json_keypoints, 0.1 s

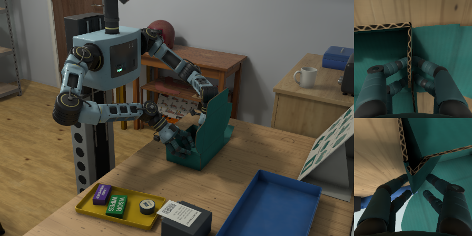R 535 -158 74, 71 19 -67, -1 97 25, 29, tips 18 -13 135, 19 32 133, -19 28 131, -19 -10 133. L 512 75 17, 1 0 -100, 6 100 0, 0, tips 20 3 129, 19 -11 125, -19 -6 124, -19 8 124. Base. Camera 1129 -1275 798, -45 79 -42, 86 51 3
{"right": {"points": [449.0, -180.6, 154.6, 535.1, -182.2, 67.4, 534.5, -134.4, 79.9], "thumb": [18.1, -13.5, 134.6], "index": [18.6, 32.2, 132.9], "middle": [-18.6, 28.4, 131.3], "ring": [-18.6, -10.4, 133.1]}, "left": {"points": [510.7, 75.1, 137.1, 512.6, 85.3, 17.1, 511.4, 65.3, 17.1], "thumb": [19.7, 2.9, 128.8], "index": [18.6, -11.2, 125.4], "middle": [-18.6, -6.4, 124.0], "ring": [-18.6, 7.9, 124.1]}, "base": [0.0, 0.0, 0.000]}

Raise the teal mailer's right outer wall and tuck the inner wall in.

{"right": {"points": [451.9, -192.9, 154.2, 536.5, -178.4, 68.8, 536.6, -148.0, 80.2], "thumb": [18.4, -4.6, 131.7], "index": [18.6, 19.1, 130.8], "middle": [-18.6, 28.0, 131.6], "ring": [-18.6, -9.4, 133.1]}, "left": {"points": [511.0, 74.9, 136.2, 512.5, 85.1, 16.2, 511.3, 65.2, 16.1], "thumb": [20.1, -4.9, 125.1], "index": [18.6, -1.7, 121.1], "middle": [-18.6, 3.4, 119.4], "ring": [-18.6, -2.6, 119.1]}, "base": [0.0, -0.1, 0.000]}
